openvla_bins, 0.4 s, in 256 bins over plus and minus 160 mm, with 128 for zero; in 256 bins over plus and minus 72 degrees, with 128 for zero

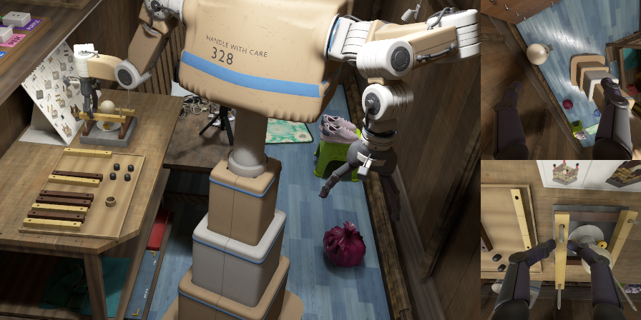R -544 -171 1891, -4 82 57, 7 -57 82, 13, tips 0 -15 145, 0 15 146. L 240 88 1032, -7 81 58, -91 -29 29, 126, tips 0 75 146, 0 -74 147. Base. Camera 1113, 7 -82 -57

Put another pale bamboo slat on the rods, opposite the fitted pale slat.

125 155 147 127 128 127 0 128 123 131 128 134 133 128 128 128 128 128 128 255 128 128 128 128 128 128 128 128 128
